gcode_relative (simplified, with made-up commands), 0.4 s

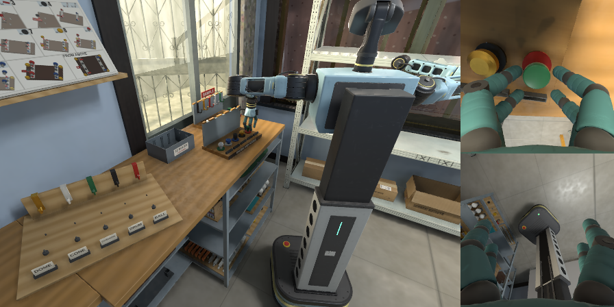R 347 -301 271, 0 0 -100, -68 -73 0, 112, tips 19 -66 131, 19 66 131, -19 66 131, -19 -66 131. L 472 404 66, 0 0 -100, 92 -39 0, 38, tips 18 27 131, 19 -27 131, -19 -26 131, -19 27 131. Base. Camera -873 420 676, 85 7 -52, 9 -100 0

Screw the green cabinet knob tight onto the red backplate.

T2 G91 G1 X11.3 Y2.2 Z0.5 A-0.2 B0.3 C49.7 S37.9
